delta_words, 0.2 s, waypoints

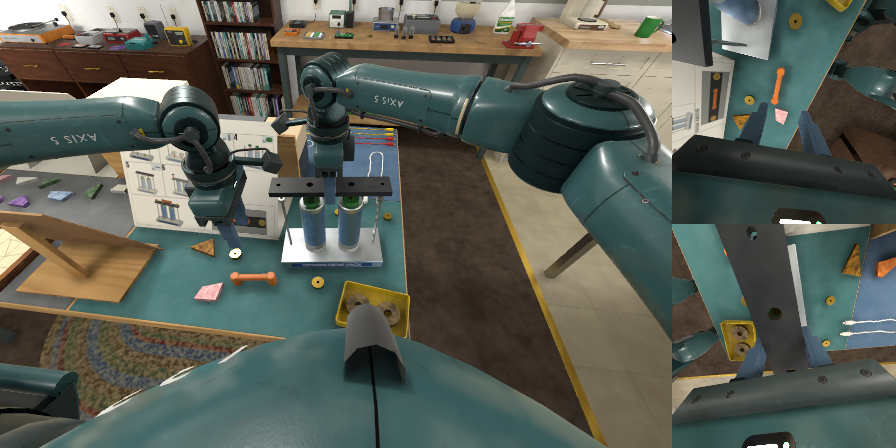R -12 360 410, 1 100 0, -1 0 100, 47. L -177 365 305, 0 100 -1, 1 -1 -100, 44. Base. Head 6 49. Camera 1379, 0 75 66, 100 0 0

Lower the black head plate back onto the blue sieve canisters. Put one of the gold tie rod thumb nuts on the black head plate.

R down 5 close 12 L right 0 B500500500
